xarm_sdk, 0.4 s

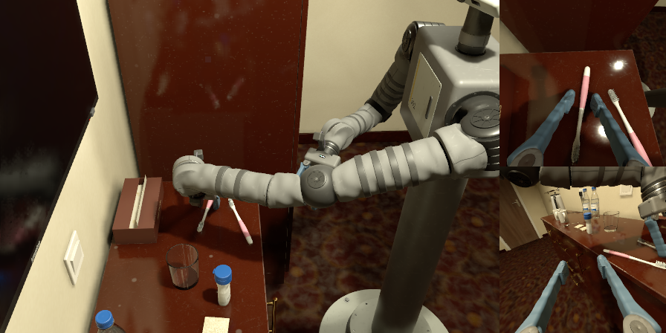R 396 66 87, 47 83 -31, 87 -50 0, 62. L 669 6 19, -10 -52 -85, -98 19 0, 34. Camera 539 1072 998, 0 -78 -62, -100 0 0
right.set_servo_cartesian([396.3, 65.7, 87.3, -179.8, -72.2, 60.1])
right.set_gripper_position(422)
left.set_servo_cartesian([668.8, 6.2, 19.1, -180.0, -32.1, -101.2])
left.set_gripper_position(232)

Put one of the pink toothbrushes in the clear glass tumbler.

right.set_servo_cartesian([396.6, 65.5, 87.2, -179.8, -72.2, 60.1])
left.set_servo_cartesian([669.0, 5.4, 15.7, -180.0, -32.1, -101.2])
left.set_gripper_position(66)
